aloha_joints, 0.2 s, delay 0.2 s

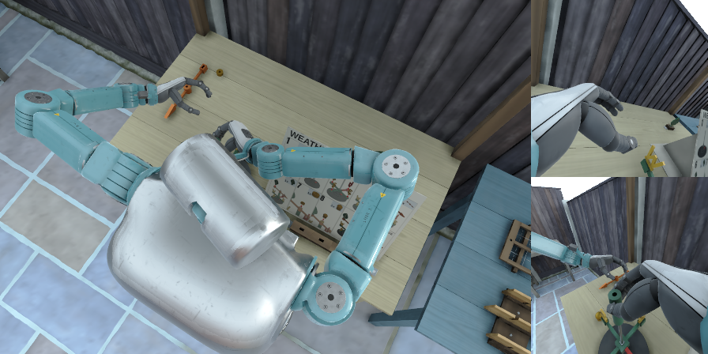R joints 93 7 -103 120 30 -43 127, 273 196 275, -36 62 -70, 86 52 2, 15, tips 15 30 125, 24 59 126, 6 61 125. L joints 12 89 -50 100 21 36 119, 390 342 201, 8 -92 -38, -100 -8 -1, 56, tips 15 -11 124, 21 -82 126, 4 -83 125. Torso joints 417. Base. Camera -57 -170 1266, 30 19 -94, 52 -86 -1
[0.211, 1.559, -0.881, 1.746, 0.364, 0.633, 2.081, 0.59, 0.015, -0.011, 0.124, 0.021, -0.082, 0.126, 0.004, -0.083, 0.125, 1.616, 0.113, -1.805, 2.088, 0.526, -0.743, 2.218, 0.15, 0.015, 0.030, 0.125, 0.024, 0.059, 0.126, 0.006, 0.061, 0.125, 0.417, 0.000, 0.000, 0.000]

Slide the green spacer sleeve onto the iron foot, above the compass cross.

[0.212, 1.562, -0.881, 1.748, 0.366, 0.633, 2.082, 0.59, 0.015, -0.011, 0.125, 0.021, -0.083, 0.125, 0.004, -0.083, 0.125, 1.551, 0.112, -1.837, 2.064, 0.453, -0.736, 2.218, 0.01, 0.018, 0.055, 0.116, 0.021, 0.045, 0.121, 0.005, 0.049, 0.120, 0.416, 0.000, 0.000, 0.000]
